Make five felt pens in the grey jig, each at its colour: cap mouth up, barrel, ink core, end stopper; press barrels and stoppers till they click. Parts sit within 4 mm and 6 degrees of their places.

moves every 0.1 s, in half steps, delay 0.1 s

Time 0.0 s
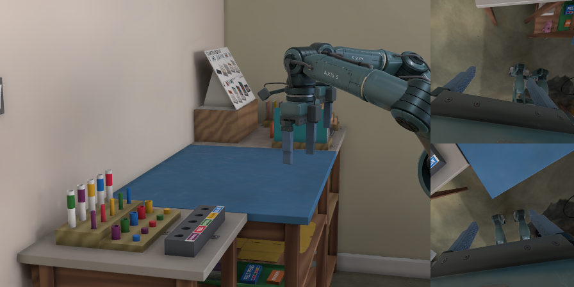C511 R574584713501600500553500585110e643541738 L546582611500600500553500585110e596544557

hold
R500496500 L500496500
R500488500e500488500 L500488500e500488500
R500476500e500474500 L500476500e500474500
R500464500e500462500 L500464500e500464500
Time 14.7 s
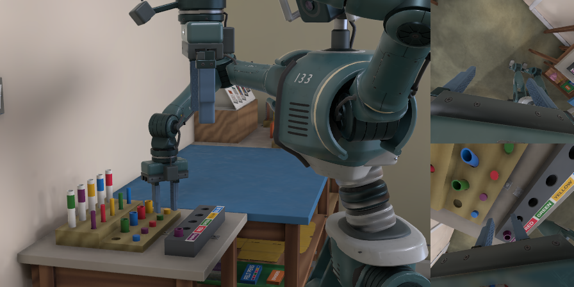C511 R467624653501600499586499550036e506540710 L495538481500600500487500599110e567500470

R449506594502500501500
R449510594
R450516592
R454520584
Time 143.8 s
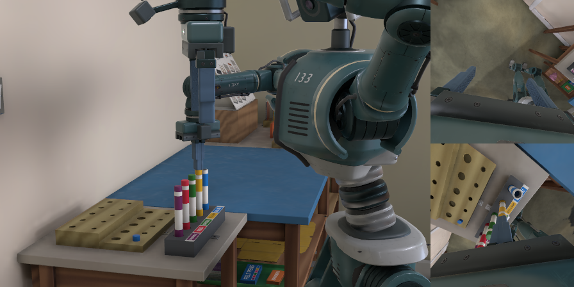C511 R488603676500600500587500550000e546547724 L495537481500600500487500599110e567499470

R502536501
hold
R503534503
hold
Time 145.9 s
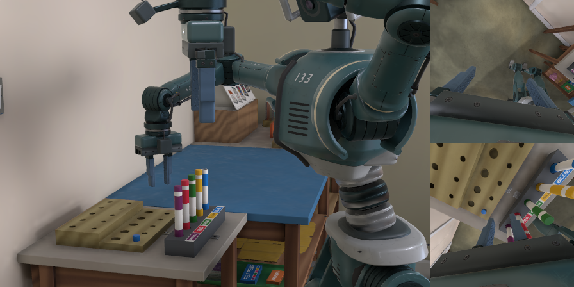C511 R462609653501600500587499550033e507539710 L495537481500600500487500599110e567499470

R450588456
R461592463
R475578478e467526463
R488556492
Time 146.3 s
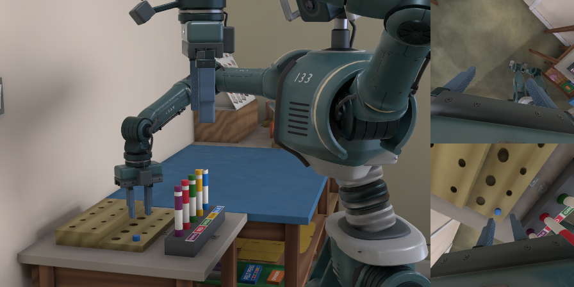C511 R451627643501600500587499550033e493545698 L495537481500600500487500599110e567499470

R496530499
hold
hold
hold
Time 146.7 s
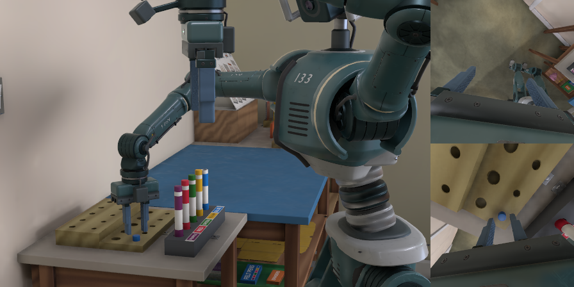C511 R450635642501600500587499550033e491547695 L495537481500600500487500599110e567499470

hold
R499514502
R499526502
R499524502
R500512500500500500467
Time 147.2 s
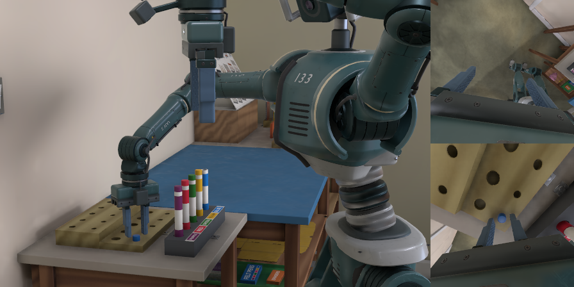C511 R450637642501600500587499550033e491549695 L495537481500600500487500599110e567499470

hold
hold
hold
R500470500
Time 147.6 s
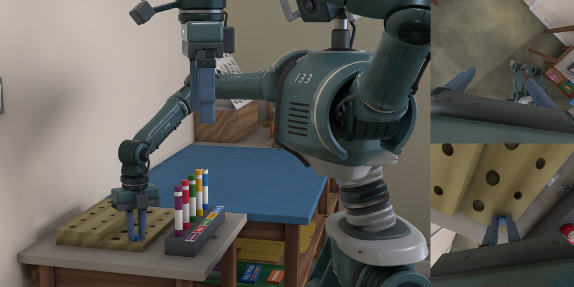C511 R450639642501600500587499550018e490549694 L495537481500600500487500599110e567499470

R505438506
R518416524
R537414544
R551416561
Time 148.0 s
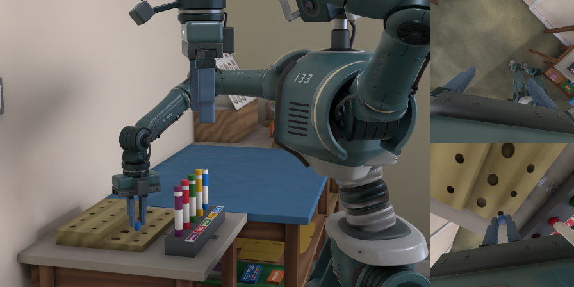C511 R451628644501600500587499550018e494545699 L495538481500600500487500599110e567499470

R557424567
R562432573
R563438575
R567444578
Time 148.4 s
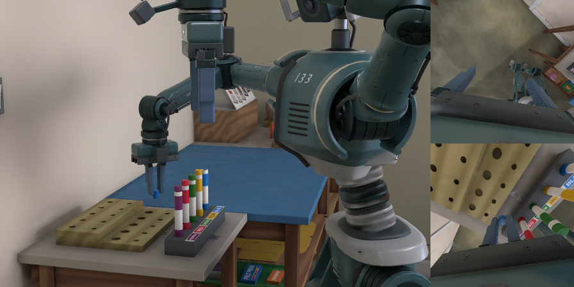C511 R463612657500600500587500550018e511540713 L495538481500600500487500599110e567499470

R569448579
R570454581
R569460583
R573476586
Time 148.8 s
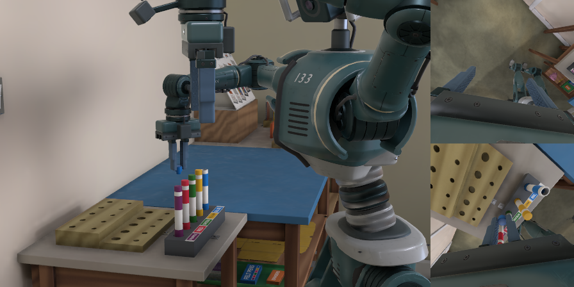C511 R477600673500600499587500550018e534543722 L495537481500600500487500599110e567499470

R569494583e613540504
R549516558
R526532531
R509526513
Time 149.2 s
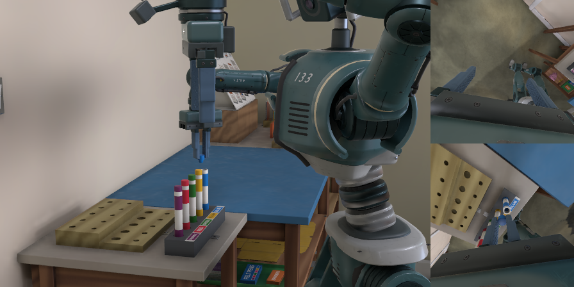C511 R490598689500600499587500550018e556551724 L495537481500600500487500599110e567499470

R503510505
hold
hold
R498506499
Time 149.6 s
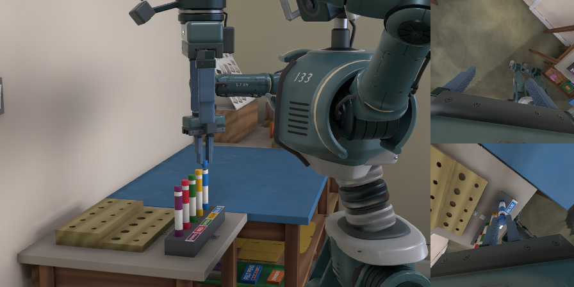C511 R492602691501600500586499550018e559551724 L495537481500600500487500599110e567499470

R498512499
R498518499
R500520500
R500514500
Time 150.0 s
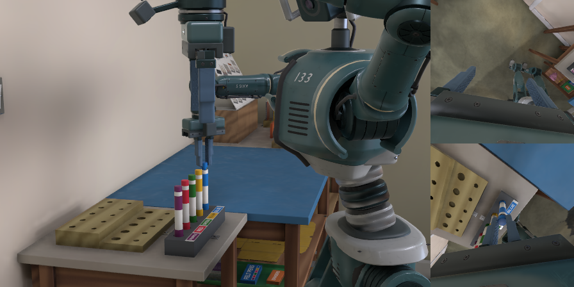C511 R492604691501600500587499550018e558551724 L495537481500600500487500599110e567499470

R500508500
R499510502
hold
hold
R500504500
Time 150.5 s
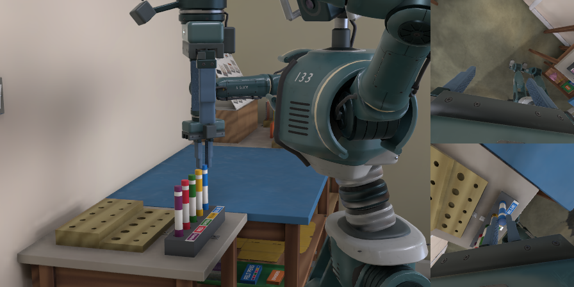C511 R491605691501600500587500550018e558550724 L495538480500600500487500599110e567499470

R500500500498500499510
R500500500500500500509
R500500500500500500500
R500498500
hold
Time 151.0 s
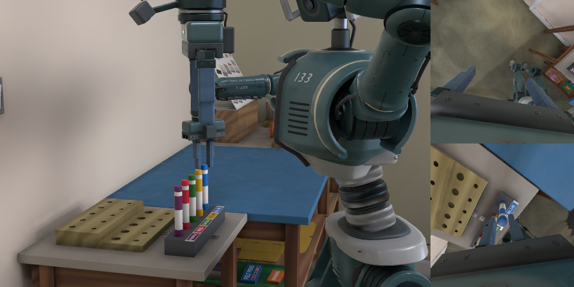C511 R492605691501600499587499550027e558551724 L495537481500600500487500599110e567499470

hold
hold
R500486500
R500476500500500500473
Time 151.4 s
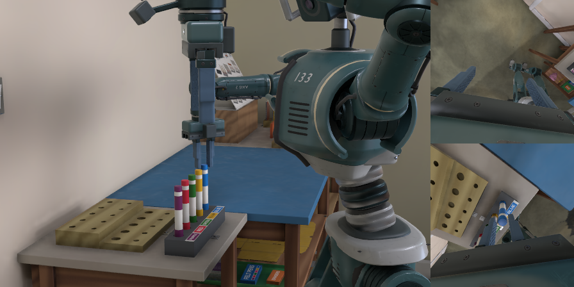C511 R492604691501600499587499550027e558551724 L495537481500600500487500599110e567499470

R500480500
R501492498
hold
hold
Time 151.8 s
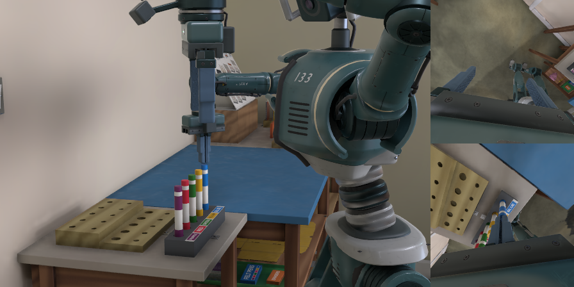C511 R492601691501600499587500550000e558550724 L495537481500600500487500599110e567499470

hold
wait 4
R500508500
R500516500
R500526500e502504501
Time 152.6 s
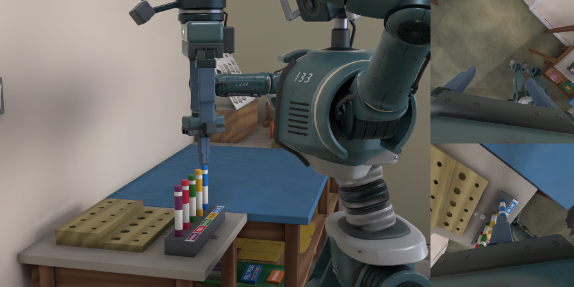C511 R492602691501600499586499550000e558550724 L495537481500600500487500599110e567499470

R500532500e502504501
R502534501e501506498
R503534503e501504498
Re502502499
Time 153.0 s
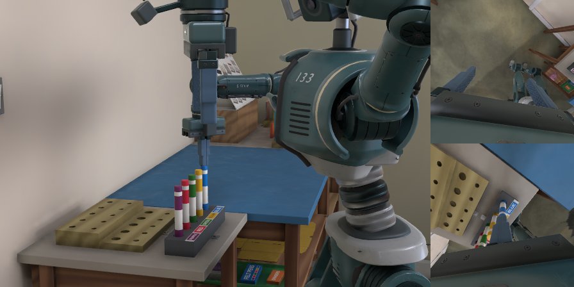C511 R491603690500600500586500550000e558551724 L495537480500600500487500599110e567499470

hold
hold
R503512503
R501492502
